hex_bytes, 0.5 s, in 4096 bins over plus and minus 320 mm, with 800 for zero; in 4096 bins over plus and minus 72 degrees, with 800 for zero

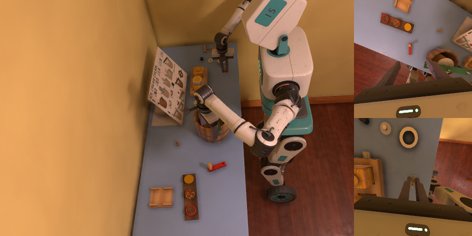R 62 1531 1486, 5 100 -1, 99 -5 -14, 17. L -56 1254 848, 0 100 0, -48 0 88, 90. Base. Camera 1590, -13 79 59, 99 16 0

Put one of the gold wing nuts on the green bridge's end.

57678E5F080D82D47AFFF8008008008008008004C0800800800
